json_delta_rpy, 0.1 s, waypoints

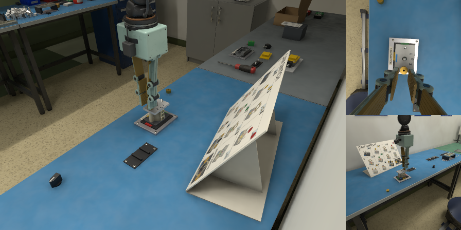R 696 392 113, 1 0 -100, 82 -57 0, 25. Base. Camera 865 -277 553, -10 80 -59, 99 12 -1

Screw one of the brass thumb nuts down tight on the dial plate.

{"arm": {"position": {"x": 1.0, "y": -1.6, "z": -0.3}, "rotation": {"roll": 0.1, "pitch": 0.0, "yaw": 10.9}}, "base": {"forward": 0.2, "left": 0.4, "turn_left": 0.0}}
